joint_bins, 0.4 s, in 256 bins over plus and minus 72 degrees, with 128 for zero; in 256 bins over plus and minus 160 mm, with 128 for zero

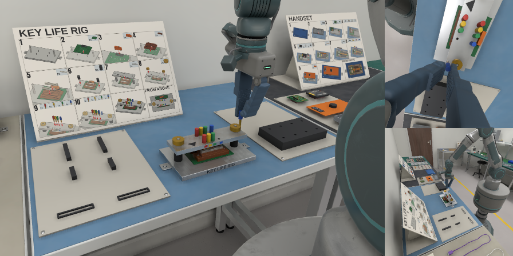R joints 0 28 114 0 36 69, 526 -3 110, 2 0 -100, 93 36 2, 9. Torso joints 172. Base. Camera -105 198 396, 88 -11 -45, -12 -99 2

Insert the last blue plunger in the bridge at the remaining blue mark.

119 130 132 129 120 136 21 128 128 128 128
